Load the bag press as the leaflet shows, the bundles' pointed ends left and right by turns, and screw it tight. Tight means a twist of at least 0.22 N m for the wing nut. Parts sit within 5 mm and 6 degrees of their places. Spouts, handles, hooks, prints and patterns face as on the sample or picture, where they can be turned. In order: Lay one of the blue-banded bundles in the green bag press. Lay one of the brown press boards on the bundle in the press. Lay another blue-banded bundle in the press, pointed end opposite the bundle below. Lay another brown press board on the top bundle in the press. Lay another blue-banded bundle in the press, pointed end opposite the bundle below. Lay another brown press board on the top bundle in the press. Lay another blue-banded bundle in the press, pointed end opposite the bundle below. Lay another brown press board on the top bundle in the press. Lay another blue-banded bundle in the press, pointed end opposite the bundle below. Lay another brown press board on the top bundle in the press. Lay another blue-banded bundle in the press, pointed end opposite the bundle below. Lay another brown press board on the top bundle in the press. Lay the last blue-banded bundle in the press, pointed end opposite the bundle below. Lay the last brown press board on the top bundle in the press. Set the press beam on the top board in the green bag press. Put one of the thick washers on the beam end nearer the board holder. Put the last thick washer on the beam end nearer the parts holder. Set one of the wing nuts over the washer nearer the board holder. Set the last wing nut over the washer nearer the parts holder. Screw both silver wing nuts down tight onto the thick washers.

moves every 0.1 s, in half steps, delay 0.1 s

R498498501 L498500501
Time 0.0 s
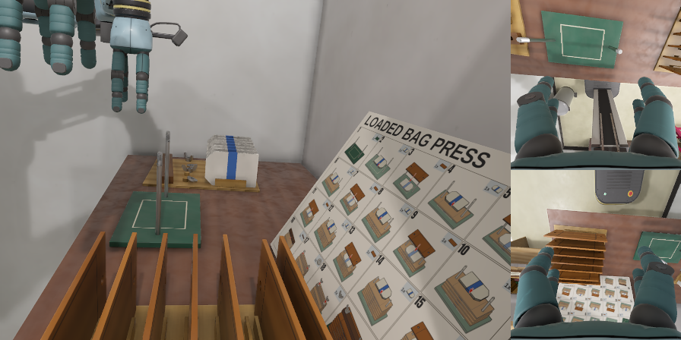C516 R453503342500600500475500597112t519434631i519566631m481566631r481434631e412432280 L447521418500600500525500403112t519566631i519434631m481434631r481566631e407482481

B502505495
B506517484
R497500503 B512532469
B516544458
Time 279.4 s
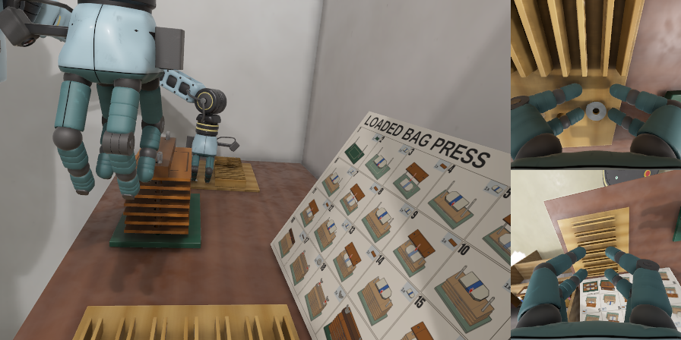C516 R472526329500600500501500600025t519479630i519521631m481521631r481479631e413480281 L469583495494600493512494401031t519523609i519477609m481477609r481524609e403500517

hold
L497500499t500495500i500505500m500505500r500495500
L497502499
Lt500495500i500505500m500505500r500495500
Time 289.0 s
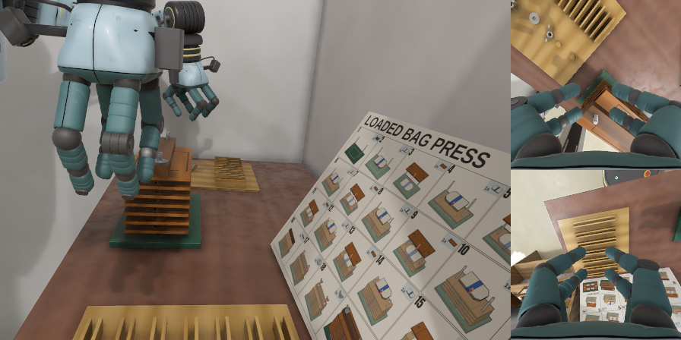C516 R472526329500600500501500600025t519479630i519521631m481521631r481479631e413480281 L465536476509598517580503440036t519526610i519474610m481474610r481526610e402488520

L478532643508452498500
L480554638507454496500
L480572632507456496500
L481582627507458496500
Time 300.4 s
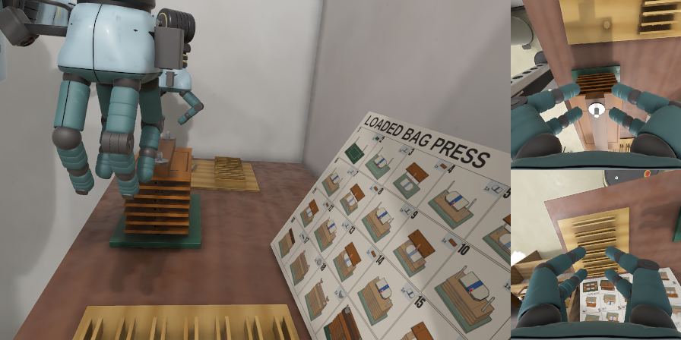C516 R472526329500600500501500600025t519479630i519521631m481521631r481479631e413480281 L454538470500600495600500499036t519526610i519474611m481474610r481526610e396488523

L506484574502548499500
L507494584502550499500
L507500590504552499500
L508506592504552499500
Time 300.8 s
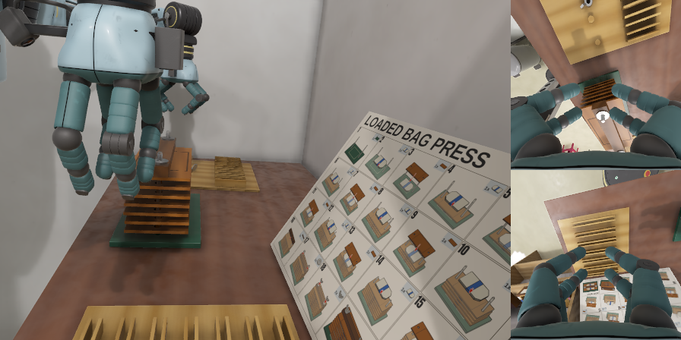C516 R472526329500600500501500600025t519479630i519521631m481521631r481479631e413480281 L455536483499600496596500472036t519526610i519474611m481474610r481526611e390486525

L508528592504552499500
L508552592502552499500
L508578594504552499500
L508594592503552497500
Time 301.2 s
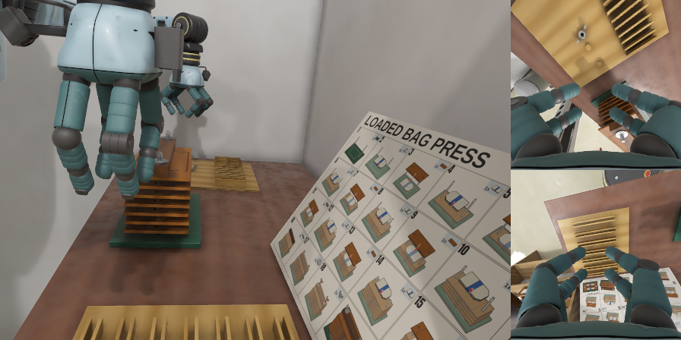C516 R472526329500600500501500600025t519479630i519521631m481521631r481479631e413480281 L457542498498600497584500446036t519526610i519474611m481474610r481526611e386486526

L507604590503552497500
L505608584503552497500
L503606570503552497500
L502600552503550497500
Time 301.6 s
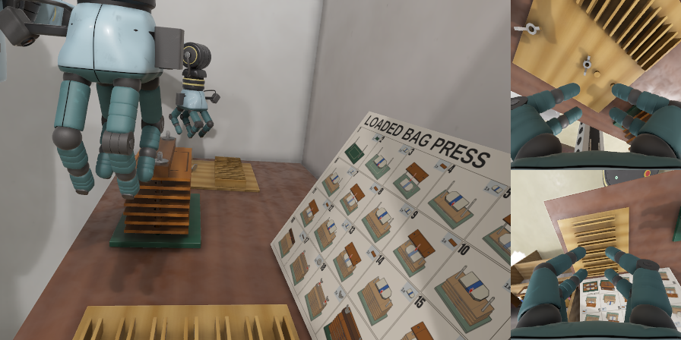C516 R472526329500600500501500600025t519479630i519521631m481521631r481479631e413480281 L458559512499600499565500424036t519526610i519474611m481474610r481526611e385489526

L499580530503540497500
L495560512501530497500
L494536500
L493520498501508497500
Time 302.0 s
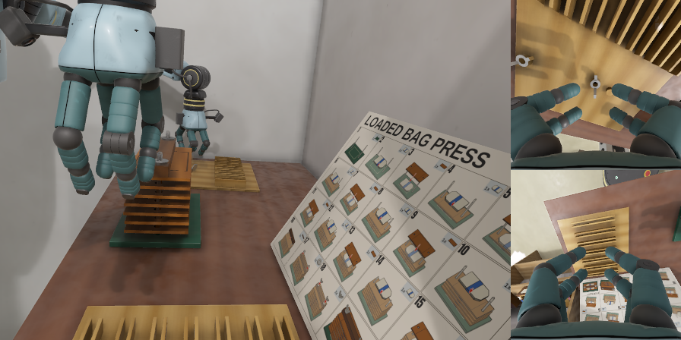C516 R472526329500600500501500600025t519479630i519521631m481521631r481479631e413480281 L458571516499600500549500413036t519526610i519474611m481474610r481526611e386492525

L495508497
hold
hold
hold
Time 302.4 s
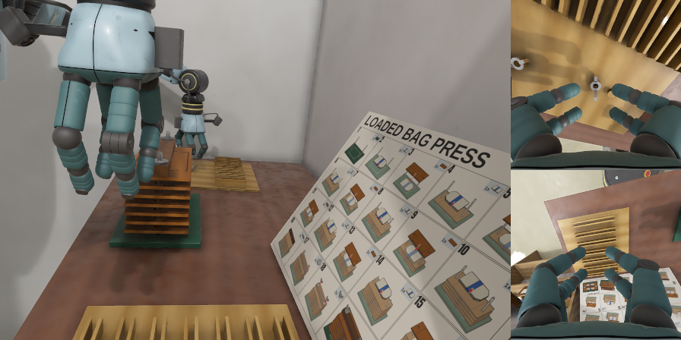C516 R472526329500600500501500600025t519479630i519521631m481521631r481479631e413480281 L458572516500600500548500412036t519526610i519474611m481474610r481526611e386492526

L497500499t500496499i500503499m500504499r500497499
L497502499
L497508499
L498514501t500495499i500503499m500503499r500497499e508502498
L498528501i500506499m500505499r500494499e511506496
L498540501500500500500t500496497i500507496m500507496r500493496e515508495
